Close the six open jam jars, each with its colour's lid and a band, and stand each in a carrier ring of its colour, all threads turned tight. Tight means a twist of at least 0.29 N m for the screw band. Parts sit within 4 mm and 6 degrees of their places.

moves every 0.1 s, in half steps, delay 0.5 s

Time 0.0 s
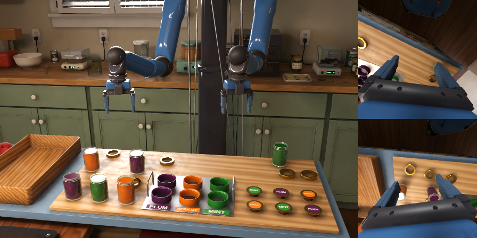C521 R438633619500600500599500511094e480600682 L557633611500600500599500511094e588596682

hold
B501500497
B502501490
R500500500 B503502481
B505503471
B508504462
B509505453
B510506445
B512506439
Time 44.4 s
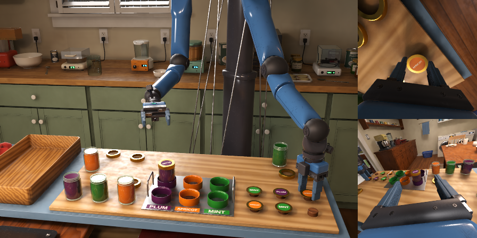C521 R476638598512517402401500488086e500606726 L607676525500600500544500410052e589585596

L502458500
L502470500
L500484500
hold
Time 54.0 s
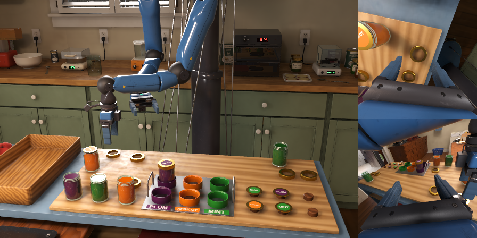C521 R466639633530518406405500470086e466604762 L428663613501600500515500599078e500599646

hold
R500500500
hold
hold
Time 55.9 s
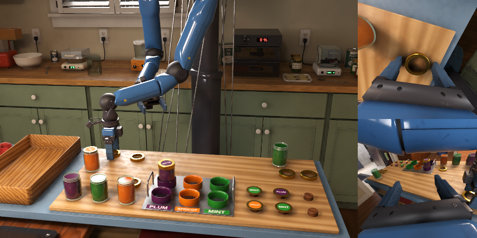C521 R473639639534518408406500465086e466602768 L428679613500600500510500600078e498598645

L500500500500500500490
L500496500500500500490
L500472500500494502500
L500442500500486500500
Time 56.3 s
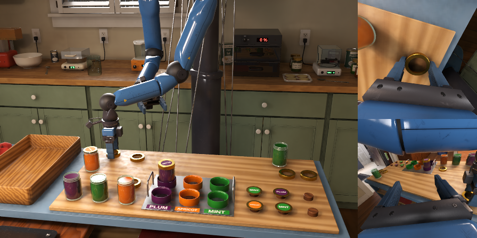C521 R473639639534518408406500465086e466602768 L428679613500600500510500600059e498598645

L497418495500480500500
L493410486500478500500
L479424460502476499500
L463444433502476499500
L455460418500476498500
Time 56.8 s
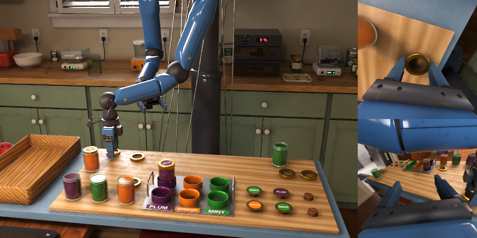C521 R473639639534518408406500465086e466602768 L428677613500600500508500600059e499599645

L453472416498476500500
L459478424498478501500
L469482436500482502500
L476490455500488502500
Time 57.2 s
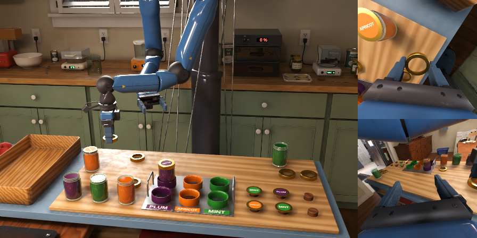C521 R473639639534518408406500465086e466602768 L426659609499600500492500600059e498598644

L483500469500490500500
L491506485
L497506495
hold
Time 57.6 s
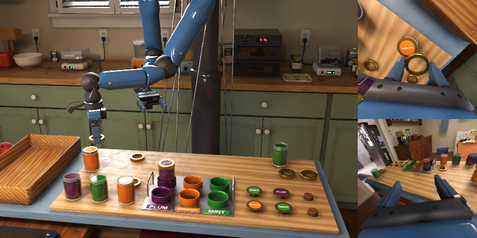C521 R473639639534518408406500465086e466602768 L416653591500600500474500597059e485588632

L500502500
hold
hold
hold
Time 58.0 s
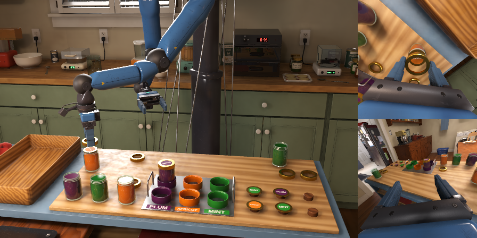C521 R473639639534518408406500465086e466602768 L413652584500600501467499594059e479582626

hold
hold
hold
hold
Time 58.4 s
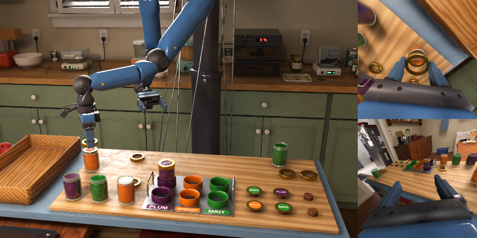C521 R473639639534518408406500465086e466602768 L412653584500600501467499594059e479581626

L500514500498500500500
L498530500
L498532500
L500526500
L500516500500498502500
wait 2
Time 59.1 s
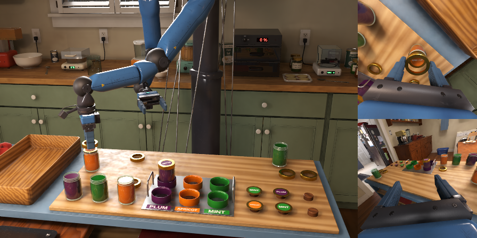C521 R473639639534518408406500465086e466602768 L412655584500600500467500594059e479581626

hold
L500502500500506500500
L500502500500536500500
L500504500500568500500
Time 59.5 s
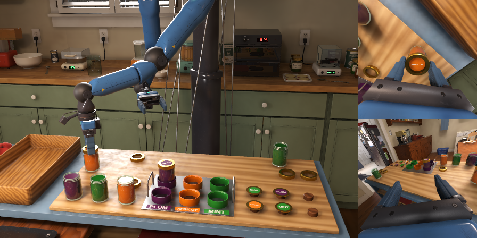C521 R473639639534518408406500465086e466602768 L412660584500600500466500594059e477580625

L500504500500582500500
L500504500500586500500
L500504500498586500500
L500504500498584500500
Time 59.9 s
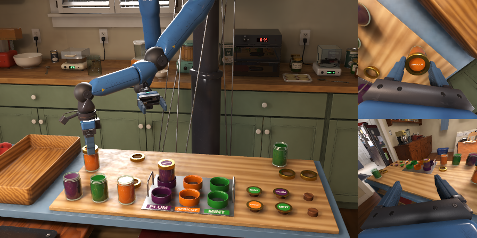C521 R473639639534518408406500465086e466602768 L412660584500600500471500596059e477580625

L500504500500584500500
L500504498500586500500
L502504499498586500500
L502506499498586500500
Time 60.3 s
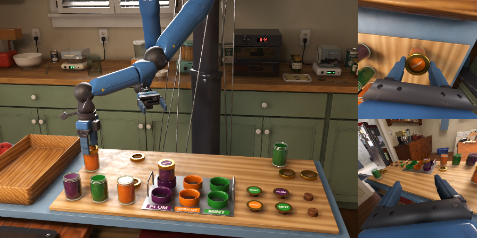C521 R473639639534518408406500465086e466602768 L412660584500600500532500595059e477579625

L502506499500584500500
L502504499500584500500
L502504500498586500500
L500506500498586500500
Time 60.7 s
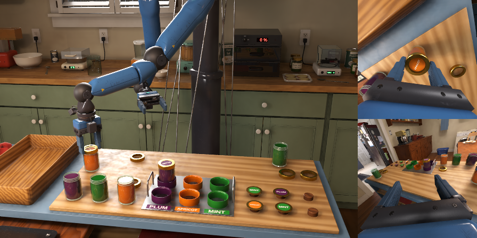C521 R473639639534518408406500465086e466602768 L412660584500600500582500557059e477579625

L502504499500586500500
L502504499500586500500
L502504499500584500500
L500504498500584500500
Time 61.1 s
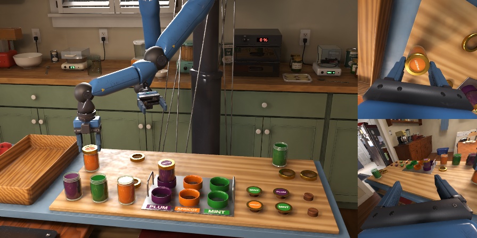C521 R473639639534518408406500465086e466602768 L412660584500600500600500496059e477579625

L500506498498584500500
L500506498498584500500
L500504498500586500500
L500504498500586500500
